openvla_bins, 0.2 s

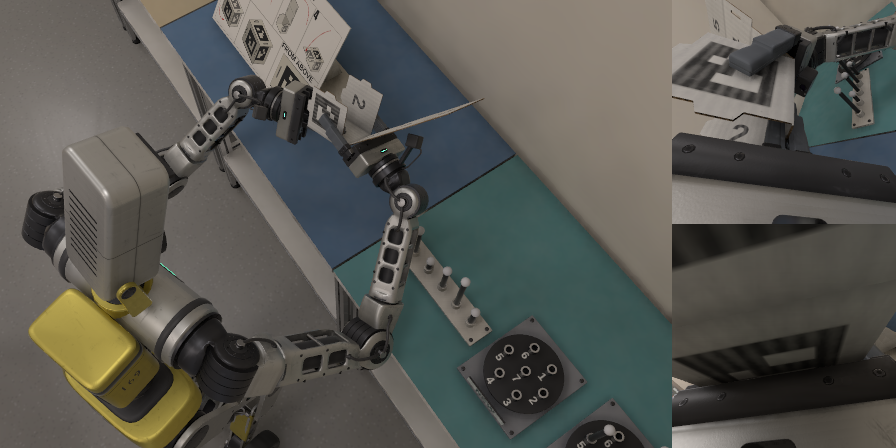R 18 -211 1331, -57 -80 17, 68 -35 64, 99. L 3 -180 1353, 88 42 -24, -19 76 62, 1. Camera 2265, -2 -42 -91

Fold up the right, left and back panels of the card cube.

119 144 131 125 150 109 228 121 140 130 154 133 134 0
